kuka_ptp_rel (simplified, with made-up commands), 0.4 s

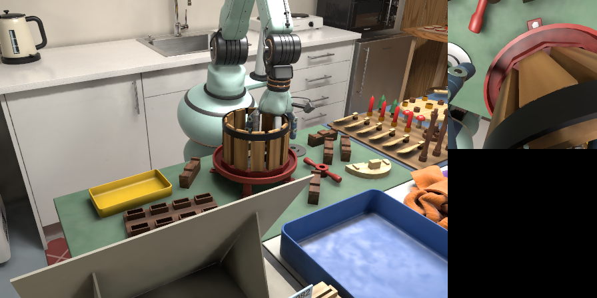R joints 18 17 110 0 44 74, 409 -148 98, -1 -5 -100, -2 -100 5, 129, tips 0 -73 147, 62 37 147, -62 37 146. Torso joints 243. Base. Camera 1138 -778 576, -74 48 -47, 54 84 -1

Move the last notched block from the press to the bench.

PTP_REL {A1 0.03, A2 0.02, A3 0.03, A4 0.01, A5 -0.05, A6 -0.03}
GRIP(110.4)
SET_index({index_x -6.7, index_y -2.9, index_z 2.0})
SET_middle({middle_x 8.1, middle_y -3.3, middle_z 2.0})
